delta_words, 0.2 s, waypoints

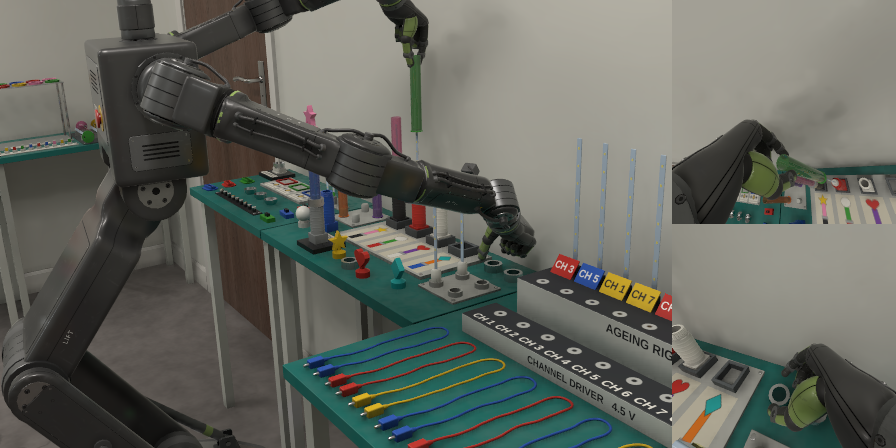R 290 560 1502, -29 83 48, 85 1 52, 28, tips 15 17 124, 15 76 125, 7 43 74, -10 40 66, -22 39 60. L 159 196 1734, 0 100 1, -58 0 -81, 9, tips 16 -30 124, 16 -64 125, 7 -45 63, -10 -42 56, -22 -42 51. Base. Camera 1352, -2 31 95, 100 6 0

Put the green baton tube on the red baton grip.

R right 0 open 1t500501500i500500500m500500500r500501499l500500500 L down 29 away 1 cw 1 close 9t501488497i501511496m500501501r500500500l500500500 B500500500
